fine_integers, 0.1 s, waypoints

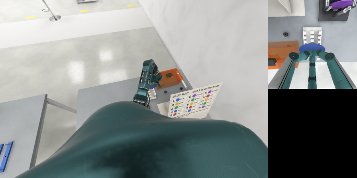R 434 -293 1020, 0 0 -100, 54 84 0, 0, tips 0 -7 152, 6 3 152, -8 5 152. Base. Camera 91 -18 1719, 44 -13 -89, -28 -96 0
43357,-29315,101999,8878,30132,25,0,0,-733,15167,582,336,15209,-840,485,15226,0,0,0

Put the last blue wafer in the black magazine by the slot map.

38038,-27286,102392,8988,29997,-100,0,0,351,14551,-938,-518,14182,719,-433,14269,105,3,-8
